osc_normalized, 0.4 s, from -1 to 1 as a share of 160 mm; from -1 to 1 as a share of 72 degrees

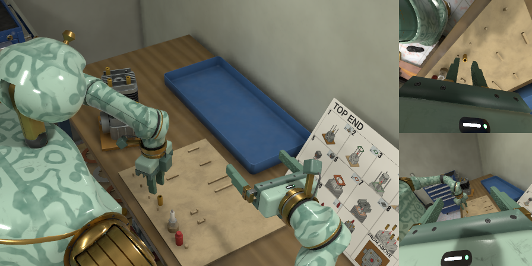R 424 -200 389, 24 97 -7, 97 -24 -9, 110. L 403 141 82, 0 0 -100, 92 38 0, 28. Base. Camera -153 -722 1109, 49 60 -64, 77 -64 -1

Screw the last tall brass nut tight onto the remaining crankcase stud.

[0.000, 0.000, 0.000, 0.000, 0.000, 0.000, -1.00, -0.005, -0.022, -0.026, 0.002, -0.001, 0.016, 0.49, 0.000, 0.000, 0.000]
